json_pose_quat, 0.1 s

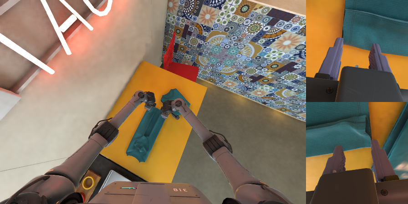R 412 -93 855, 0 -1 -100, 91 -42 0, 44. L 469 31 855, 0 0 -100, -91 42 0, 44. Base. Camera 212 2 1766, 31 1 -95, 3 -100 0
{"right": {"position": [0.412, -0.093, 0.855], "rotation": [0.001, 0.843, 0.537, -0.003], "gripper": 0.044}, "left": {"position": [0.469, 0.031, 0.855], "rotation": [0.001, 0.537, -0.844, -0.001], "gripper": 0.044}, "base": [0.000, 0.000, 0.000]}

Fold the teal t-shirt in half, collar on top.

{"right": {"position": [0.412, -0.092, 0.844], "rotation": [0.001, 0.843, 0.538, -0.002]}, "left": {"position": [0.469, 0.032, 0.844], "rotation": [0.000, 0.537, -0.844, 0.000]}}
